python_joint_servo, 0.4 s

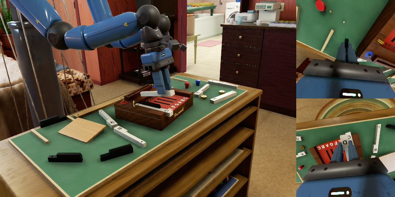R joints -16 35 71 -5 -93 -158, 665 -62 134, 24 -2 -97, -12 -99 -1, 20. L joints -5 13 97 0 -110 -160, 512 174 77, 1 0 -100, 24 -97 0, 9. Torso joints 667. Base. Camera 1075 -720 423, -54 75 -38, 82 57 -5
right.servo_j([-0.286, 0.615, 1.244, -0.083, -1.631, -2.751])
right.gripper.move(0.020)
left.servo_j([-0.096, 0.235, 1.685, 0.002, -1.912, -2.800])
left.gripper.move(0.009)
torso.move(0.667)
base.move(0.000, 0.000, 0.000)

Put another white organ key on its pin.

right.servo_j([-0.276, 0.776, 0.864, -0.014, -1.575, -2.868])
right.gripper.move(0.000)
left.servo_j([-0.095, 0.236, 1.683, 0.003, -1.911, -2.800])
left.gripper.move(0.000)
